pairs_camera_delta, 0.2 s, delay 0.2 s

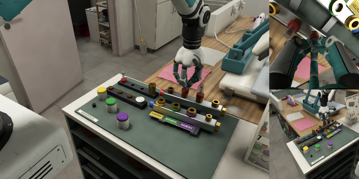R 200 -26 767, 3 83 56, -63 -42 65, 9, tips 0 -12 146, 12 -4 145, 7 11 146, -7 10 145, -11 -3 146. Base. Camera 538, -3 -83 -56

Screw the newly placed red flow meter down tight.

position x=-1 y=+2 z=+2 rotation rx=+1.6 ry=+39.3 rz=+26.7 grip=-4 thumb thumb_x=+0 thumb_y=+17 thumb_z=-12 index index_x=-22 index_y=+7 index_z=-16 middle middle_x=-14 middle_y=-22 middle_z=-18 ring ring_x=+14 ring_y=-20 ring_z=-17 little little_x=+23 little_y=+8 little_z=-17 | base forward=+0 left=+0 turn_left=+0.0
